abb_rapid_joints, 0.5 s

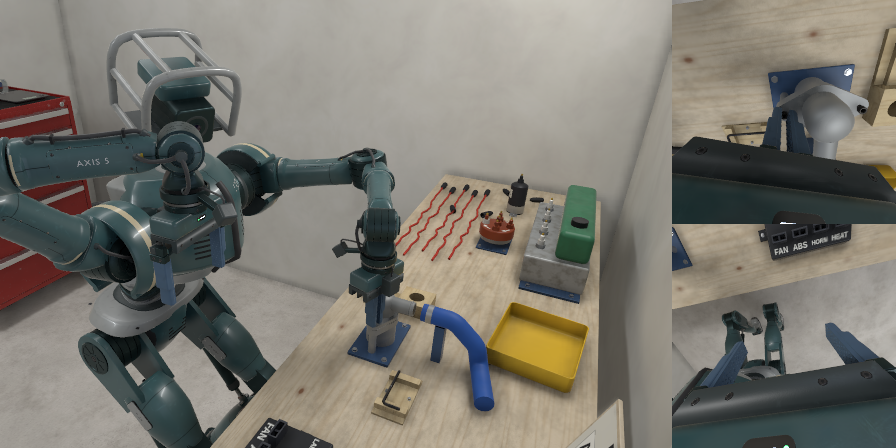R joints 8 132 28 122 144 -93 41, 270 -265 1060, 0 0 -100, 0 -100 0, 110. L joints 101 13 -95 82 -79 89 -131, 480 4 872, 1 -1 -100, 35 94 0, 9. Torso joints 248. Base. Camera 735 -789 1480, -36 83 -43, 91 41 3
T_ROB_R: MoveAbsJ [8.1,131.9,27.9,122.1,144.1,-92.6,41.3], vmax, fine, tool0;
T_ROB_R: g_MoveTo 110.0;
T_ROB_L: MoveAbsJ [101.0,12.8,-94.7,82.1,-79.4,88.7,-131.5], vmax, fine, tool0;
T_ROB_L: g_MoveTo 8.7;
Set_torso [248.1];
Set_base [0.0,0.0,0.0];

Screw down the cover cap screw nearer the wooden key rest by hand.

T_ROB_R: MoveAbsJ [8.1,132.0,27.9,122.0,144.2,-92.7,41.3], vmax, fine, tool0;
T_ROB_L: MoveAbsJ [100.7,12.6,-94.4,81.8,-79.4,89.3,-155.5], vmax, fine, tool0;
T_ROB_L: g_MoveTo 0.0;
Set_base [-0.1,0.0,0.0];
